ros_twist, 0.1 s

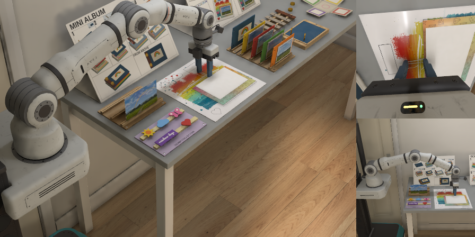R 794 3 17, 1 -10 -99, 4 -99 10, 40. Base. Camera -566 -1176 1286, 55 53 -64, 70 -71 1

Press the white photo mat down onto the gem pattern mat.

twist: {linear: {x: -0.002, y: 0.010, z: -0.005}, angular: {x: -0.03, y: 0.00, z: 0.00}}
gripper: {position: 0.036}
cmd_vel: {linear: {x: 0.000, y: 0.000}, angular: {z: 0.00}}
